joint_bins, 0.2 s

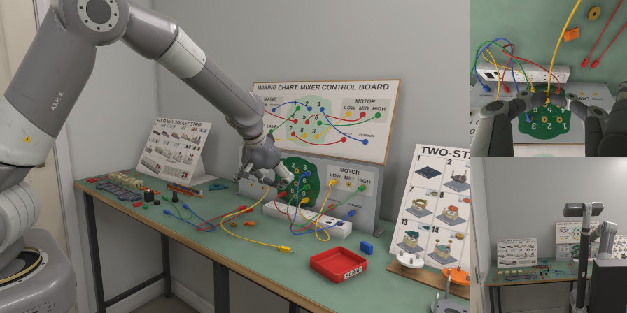R joints 35 25 32 103 -14 28 -108, 728 -54 128, 54 10 -84, -14 99 3, 4, tips 0 -16 158, 30 126 156, 0 12 160, -30 126 155. Torso joints 669. Base. Camera 47 -651 416, 65 73 -22, 75 -66 -1

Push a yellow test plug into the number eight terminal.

118 140 119 123 121 121 135 0 128 128 128 128 128 128 128 128 128 128 128 128 128 128 128 128
